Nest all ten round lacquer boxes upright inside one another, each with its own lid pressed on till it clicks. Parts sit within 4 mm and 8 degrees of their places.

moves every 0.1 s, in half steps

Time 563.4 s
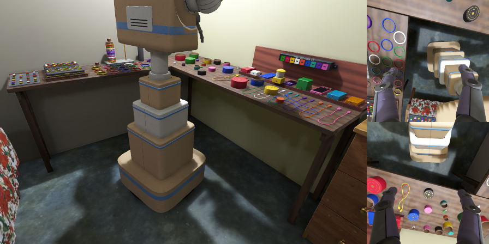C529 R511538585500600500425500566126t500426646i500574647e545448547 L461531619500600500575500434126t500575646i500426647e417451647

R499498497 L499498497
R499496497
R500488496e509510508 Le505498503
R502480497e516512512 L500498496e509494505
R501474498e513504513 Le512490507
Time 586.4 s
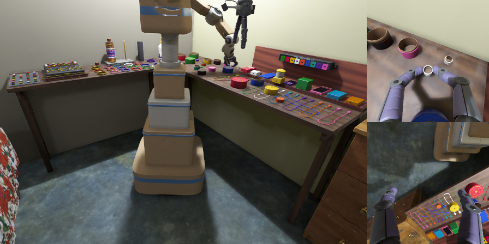C529 R552526467500600500500500600126t500426646i500574647e520441427 L593593656532565569591497460017t500517646i500484646e546504629

L470444507473482495500
L457450509470482496500
L444462511470482496500
L437476511470480496500e478464583
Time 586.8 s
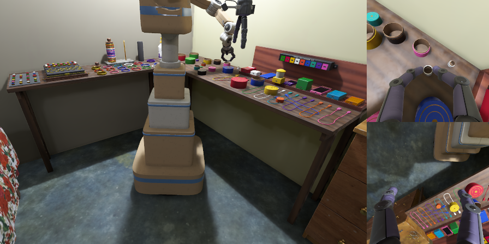C529 R552526467500600500500500600126t500426646i500574647e520441427 L585583657528577557595486473017t500517646i500484646e546492649

L434488512470480496500e474466573
L433494511469482497500e463472576
L431496510467482496500e451476580
L433496511468482495500e442482577
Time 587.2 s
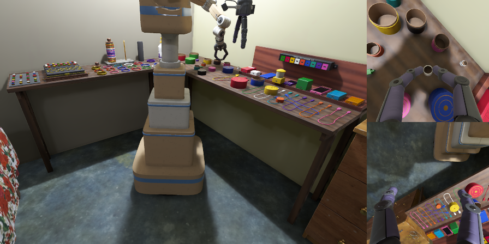C529 R552526467500600500500500600126t500426646i500574647e520441427 L571582659524588542597478490017t500517646i500484646e537486667

L433498511470482496500e431490575
L434498509469482497500e420492573
L434496509467482496500
L431496510468482495500
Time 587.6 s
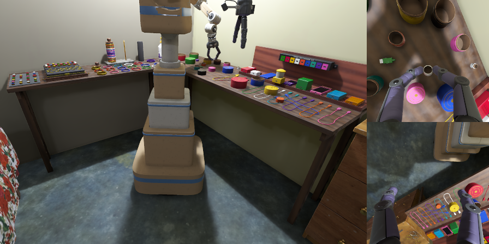C529 R552526467500600500500500600126t500426646i500574647e521441427 L556582660523595524596475509017t500517646i500484646e520483683

L431498510468482495500
L433498511470482496500
L434498509470484496500
L432498508468484495500
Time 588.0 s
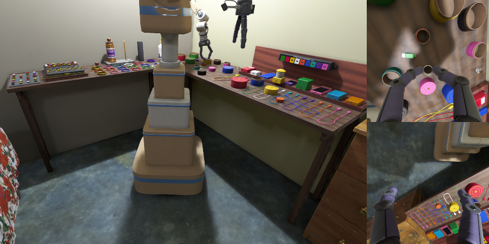C529 R552526467500600500500500600126t500426646i500574647e521441427 L542582662524597505593475528017t500517646i500484646e498478693

L431498510468482495500
L431498510468482495500
L431498510468482495500
L434500509469482493500
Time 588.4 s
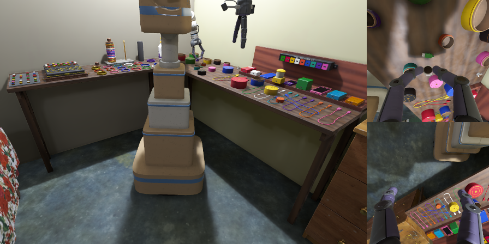C529 R552526467500600500500500600126t500426646i500574647e521441427 L527582663529595486587481546017t500517646i500484646e480471695

L434502509469484493500
L434508509469484493500
L437518508471482494500
L446528507473482495500
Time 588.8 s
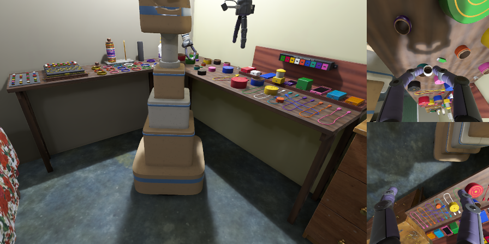C529 R552526467500600500500500600126t500426646i500574647e521441427 L514584665536588470579489560017t500517646i500484646e475468695

L461536507473484495500
L475536503477488495500
L486532501483490497500e537560492
L493526500488492497500e521550492
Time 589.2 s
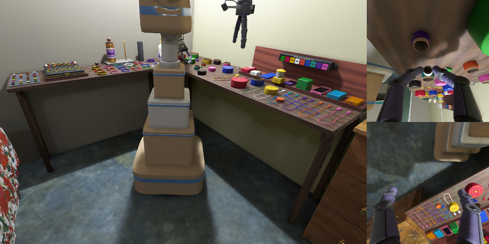C529 R552526467500600500500500600126t500426646i500574647e521441427 L508592666542581458573498569017t500517646i500484646e484479694

L494520499492496498500
L499510497
L499502497
hold
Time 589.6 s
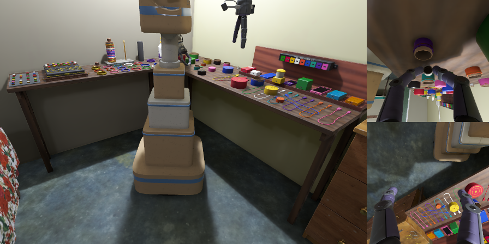C529 R552526467500600500500500600126t500426646i500574647e521441427 L507595666543579456571500570017t500517646i500484646e485485693

hold
hold
hold
L499498497
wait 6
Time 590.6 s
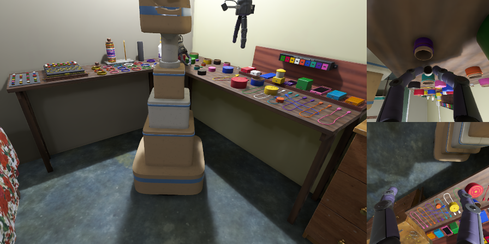C529 R552526467500600500500500600126t500426646i500574647e521441427 L507595665543579456571500570017t500517646i500484646e485485693

L499506497
L499512497500498500500
L499512497
L498508499e497510498
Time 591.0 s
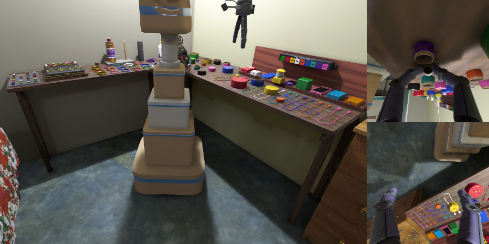C529 R552526467500600500500500600126t500426646i500574647e521441427 L507598665543579457571500571017t500517646i500484646e486488693

Le496504500
L498502499500500500500
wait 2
Lt500499500i500501500
Lt500501500i500501500
Lt500502500i500498500
Lt500505500i500495500
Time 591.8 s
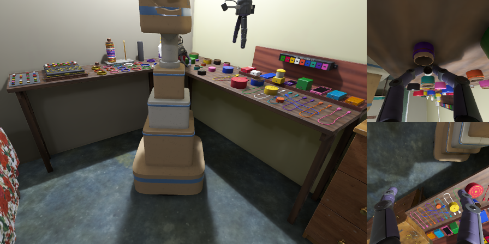C529 R552526467500600500500500600126t500426646i500574647e521441427 L508598665544579456571500571017t500518645i500484646e486488693

Lt500508500i500491500
Lt500510501i500490501
Lt500510501i500490501
Lt500508501i500491501
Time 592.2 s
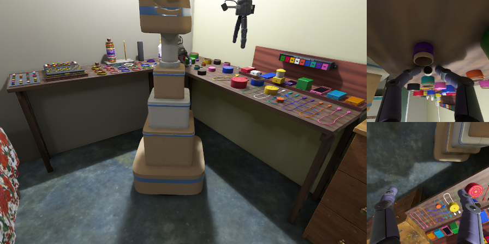C529 R552526467500600500500500600126t500426646i500574647e521441427 L508598665544579456571500571031t500525645i500477646e486488693

Lt500506501i500492501
Li500495501
L498500499503500502500t500499500i500502500
L498500499508500507500i500503500
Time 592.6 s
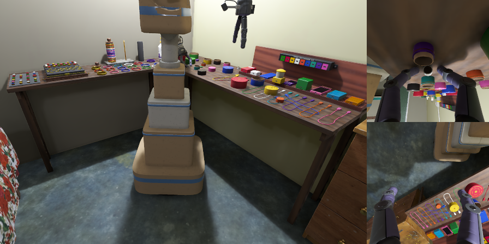C529 R552526467500600500500500600126t500426646i500574647e521441427 L508598665543579457571500571037t500528645i500474646e486487693

L501500498513500513500t500498500i500503500
L502498497520500521500
L502498497526500527500
L500498496529500529500
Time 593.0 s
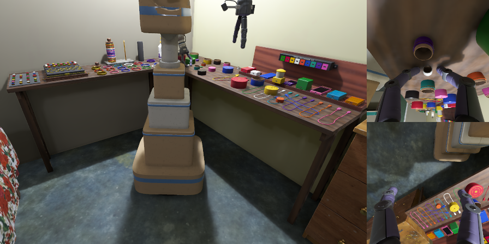C529 R552526467500600500500500600126t500426646i500574647e521441427 L508598665531590469570500571034t500526645i500476646e484479694

L500498493531500530500
L501496494531502533500i500501500
L501496494533502534500t500499500i500501500
L504496493533500534500
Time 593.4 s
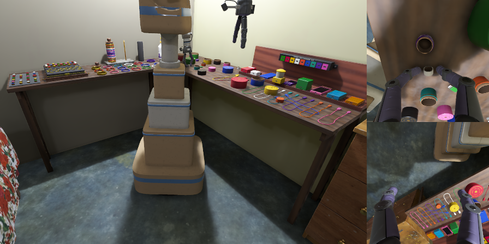C529 R552526467500600500500500600126t500426646i500574647e521441427 L508598664508599492571500571032t500526645i500478646e488479694

L504496493533500534500t500500501i500497501
L506496494534502532500i500497501e588560467
L505496496534502532500
L503496495535500535500
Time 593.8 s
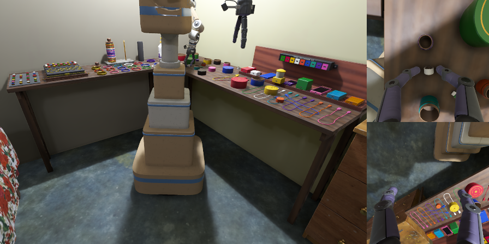C529 R552526467500600500500500600126t500426646i500574647e521441427 L508598664484597516571501570034t500526646i500475646e505490688

L508498495536500533500e616556416
L506498494536500533500e616544402
L505498496536500533500e603538392
L505498496536500533500e590536382
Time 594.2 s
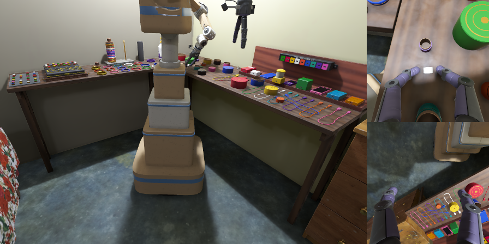C529 R552526467500600500500500600126t500426646i500574647e521441427 L509598663461583539571500571034t500526646i500475646e528500669

L503498495534500532500e571536379
L503498495532500529500
L503500495525500524500
L501500498519500519500
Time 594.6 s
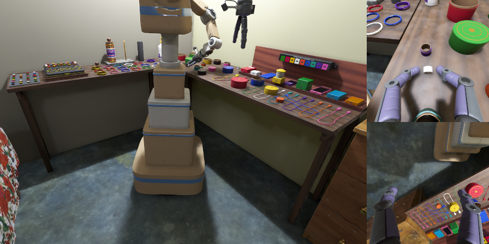C529 R552526467500600500500500600126t500426646i500574647e521441427 L509597663444562555571500571034t500526646i500475646e539508646

L500500500515500514500
L500498500511500509500
L501498498506502506500
hold
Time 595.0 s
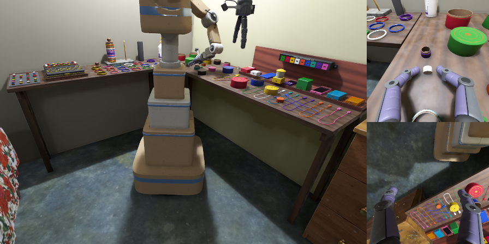C529 R552526467500600500500500600126t500426646i500574647e520441427 L510597663440552560571500571034t500526646i500475646e540512634

L497500501500500500500
hold
hold
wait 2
L496498502
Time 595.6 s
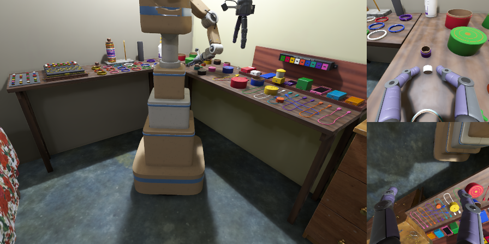C529 R552526467500600500500500600126t500426646i500574647e521441427 L510597663440552560571500571034t500526646i500475646e539512634

hold
hold
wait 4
L499502502
L496506502
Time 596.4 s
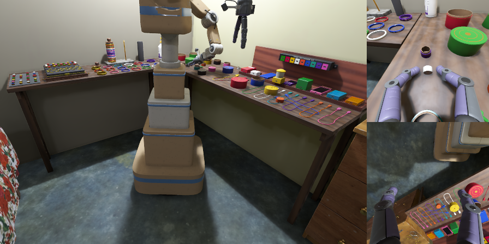C529 R552526467500600500500500600126t500426646i500574647e521441427 L510598663440552560571500571034t500526646i500475646e539513634

L497506501
hold
hold
hold
Lt500494500i500505500
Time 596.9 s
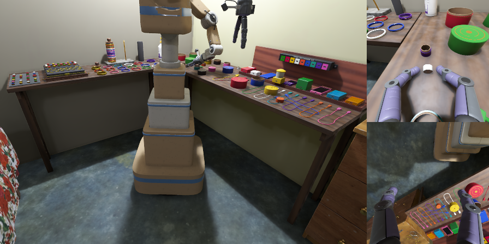C529 R552526467500600500500500600126t500426646i500574647e521441427 L510599663440552560571500571034t500526646i500475646e539513633

hold
Lt500494500
Lt500494500i500505500
Lt500494500i500505500
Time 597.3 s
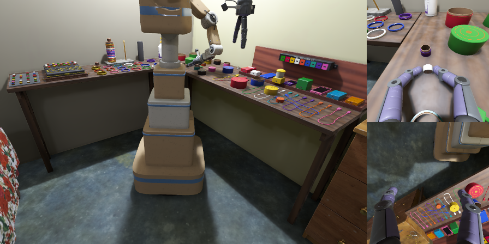C529 R552526467500600500500500600126t500426646i500574647e521441427 L510599663440552560571500571020t500518646i500481646e539513633

Lt500494500i500505500
Lt500499500i500501500
Lt500497499i500504499
hold
Lt500496498i500505498
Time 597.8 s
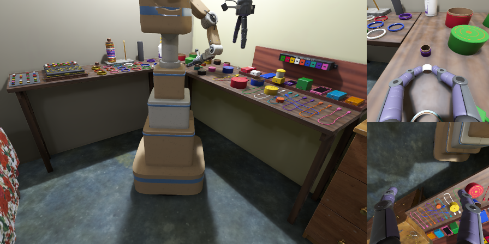C529 R552526467500600500500500600126t500426646i500574647e521441427 L510599663440552560571500571017t500516647i500482647e539513633

L497492501
L497482501
L501466503499498495500e522458525
L504450505495494485500e534426549
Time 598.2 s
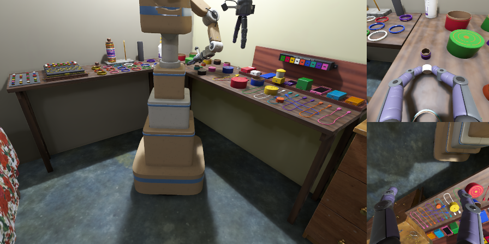C529 R552526467500600500500500600126t500426646i500574647e521441427 L510594663441555559570498571017t500515646i500482647e541509636

L515438502492490479500e534404563
L531436500491486473500e522402567
L547446500489484472500e509414562
L563464501489484472500
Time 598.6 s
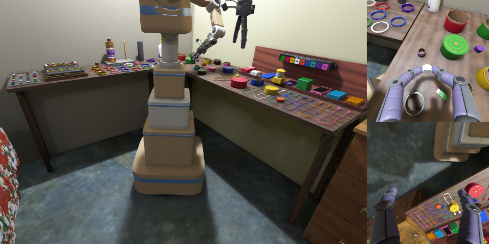C529 R552526467500600500500500600126t500426646i500574647e521441427 L519582663449571549561490579017t500515646i500482647e546489651

L573480500490486470500
L574490498490486470500
L574494498488486469500
L573496500489486468500
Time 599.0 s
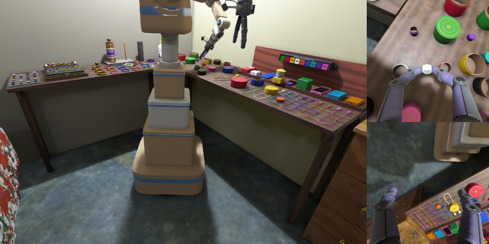C529 R552526467500600500500500600126t500426646i500574647e520441427 L536581662462584538549484586017t500515646i500482647e544479659

L571496499490486470500
L574498498490486470500
L574498498489486468500e481492528
L574496498489486468500e477500530
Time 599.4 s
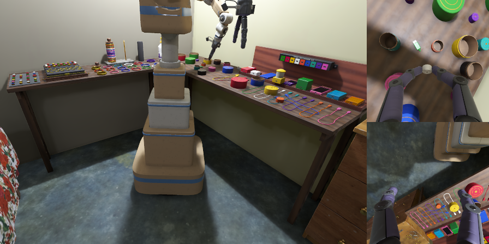C529 R552526467500600500500500600126t500426646i500574647e521441427 L553581661479594527535481592017t500515646i500482647e541476665

L571496499489486468500e484504523
L571498499491488469500e483506520
L571498499489488468500e489506514
L572498497488486469500e487504513
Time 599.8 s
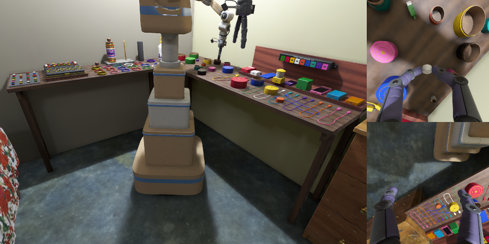C529 R552526467500600500500500600126t500426646i500574647e521441427 L570581661499598519521482596017t500515646i500482647e537476669

L572498497488486469500e493506508
L572498497489486468500
L572498497489486468500
L572498497489486468500
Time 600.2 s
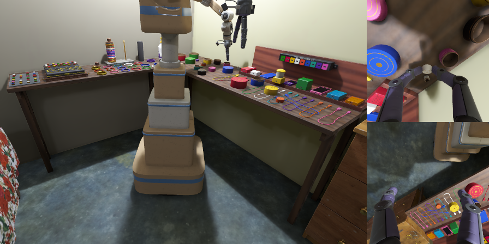C529 R552526467500600500500500600126t500426646i500574647e521441427 L588581660520597512506487599017t500515646i500482647e535478671

L570500496491488469500
L570502496489488468500
L566508496490488470500
L556518497491488473500
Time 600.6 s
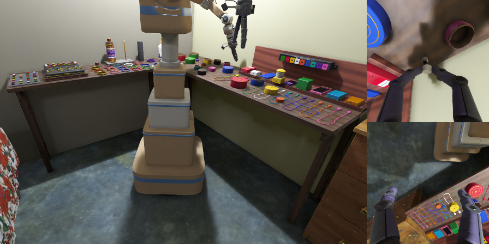C529 R552526467500600500500500600126t500426646i500574647e521441427 L604583660540591508494494600017t500515646i500482647e535483671

L541526494491490476500
L525528497494492480500
L513528498495494485500
L502522497498498492500
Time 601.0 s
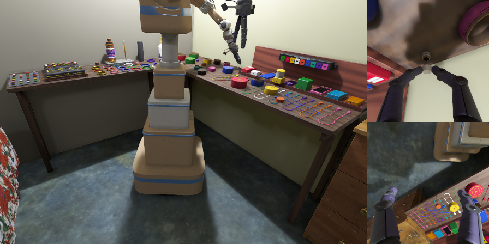C529 R552526467500600500500500600126t500426646i500574647e520441427 L610589659551586506488500599017t500515646i500482647e534490668

L498512496499500495500
hold
hold
L498498499
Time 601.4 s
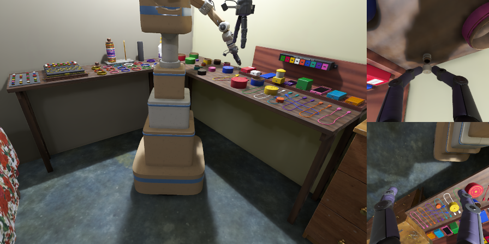C529 R552526467500600500500500600126t500426646i500574647e521441427 L610590659552585506488500599017t500515646i500482647e534491668

hold
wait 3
L497496498
hold
hold
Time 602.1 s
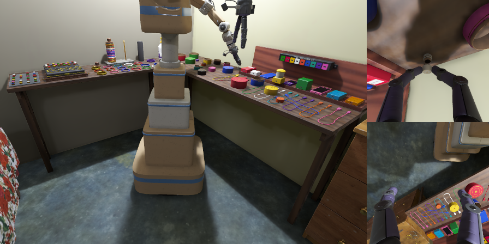C529 R552526467500600500500500600126t500426646i500574647e521441427 L609590659552585506488500599017t500515646i500482647e534492668

hold
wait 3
L499506502
L498514503497500501500
L497514501
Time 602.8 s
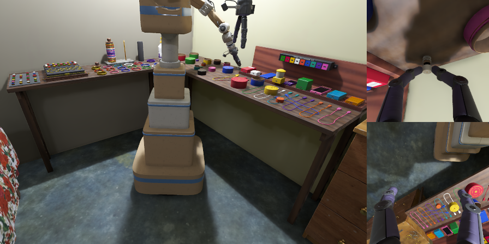C529 R552526467500600500500500600126t500426646i500574647e521441427 L610593659552586505488501599017t500515646i500482647e534493667

L498508499499500502500
L498504499
L497504501
L497506501
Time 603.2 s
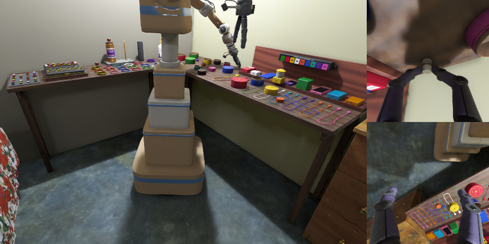C529 R552526467500600500500500600126t500426646i500574647e521441427 L610595659551586505488501599017t500515646i500482647e534494666

L498504499
L498500499
L498498499
hold
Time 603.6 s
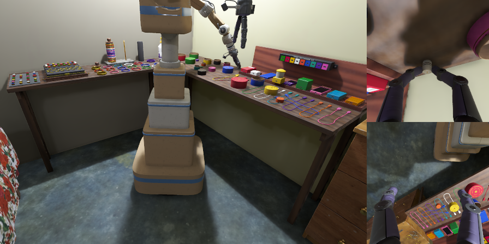C529 R552526467500600500500500600126t500426646i500574647e521441427 L610595659551586505488501599017t500515646i500482647e534495665

hold
Lt500498500i500504499
Lt500499500i500501500
Lt500501500i500499500
Lt500503500i500497500
Lt500505500i500495500
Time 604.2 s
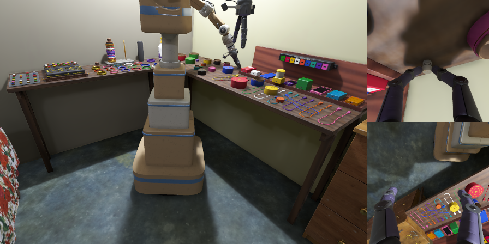C529 R552526467500600500500500600126t500426646i500574647e521441427 L610595659551586505488501599019t500517646i500481647e535495665

hold
Lt500504500i500498500
hold
hold
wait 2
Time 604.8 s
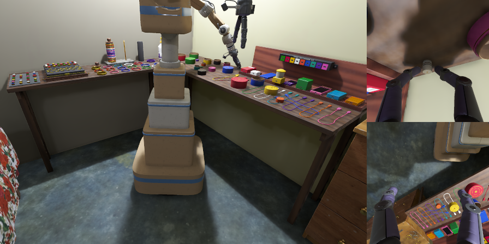C529 R552526467500600500500500600126t500426646i500574647e521441427 L610595659551586505488501599029t500522646i500477647e534495665

L498492499501500503500
L498486499500500507500
L499482497499500513500
L499478497500500516500
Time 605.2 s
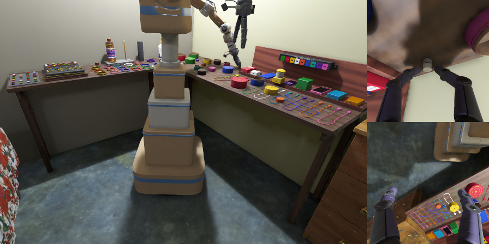C529 R552526467500600500500500600126t500426646i500574647e521441427 L610594659546589505488501599029t500522646i500477647e536494664

L501478498501498514500
L498484499500498512500
L497490498
hold
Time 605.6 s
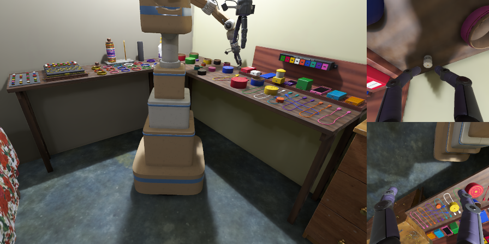C529 R552526467500600500500500600126t500426646i500574647e521441427 L610591659539592505487500599029t500522646i500477647e539491662

hold
hold
Lt500494500i500506500
hold
Lt500494500
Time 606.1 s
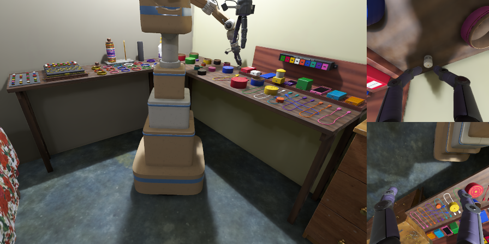C529 R552526467500600500500500600126t500426646i500574647e520441427 L610591659539592505487500599021t500518647i500481647e539491662

Lt500494500i500506500
Lt500494500i500506500
Lt500494500i500506500
Lt500494500i500506500
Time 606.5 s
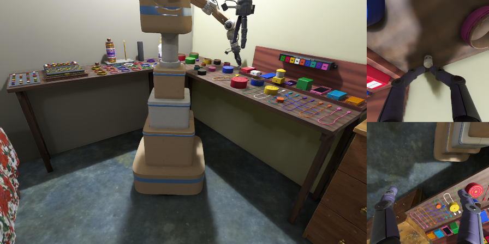C529 R552526467500600500500500600126t500426646i500574647e520441427 L610591659539592505487500599007t500511647i500487647e539491662

Lt500494500i500506500
Li500506500
Lt500498499i500503499
Lt500494497i500508496
Li500508496
Lt500495499i500506498
Lt500496499
hold
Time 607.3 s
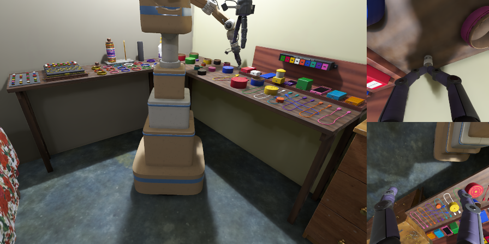C529 R552526467500600500500500600126t500426646i500574647e521441427 L610591659539592505487500599000t500505647i500492647e539491662

hold
L496498502t500497498
L496502502i500505498
L498508503
L499512502
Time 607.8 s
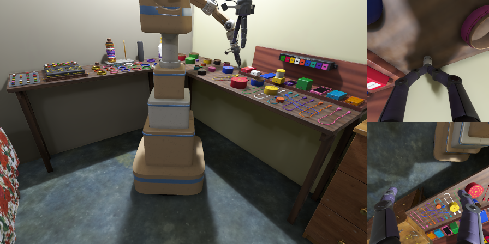C529 R552526467500600500500500600126t500426646i500574647e521441427 L610592659539592505487500599000t500506646i500493647e539492661

L497518501t500492496i500511494
L498520499t500487494i500518491
L497520501t500487494i500519491
Lt500487494i500520491
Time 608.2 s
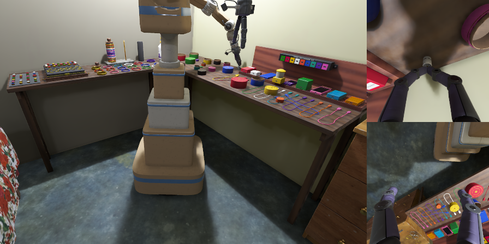C529 R552526467500600500500500600126t500426646i500574647e521441427 L611592659540592505487500599000t500504645i500493646e540493660

L494512499
L491502499
L491496499e502488504
L491490499
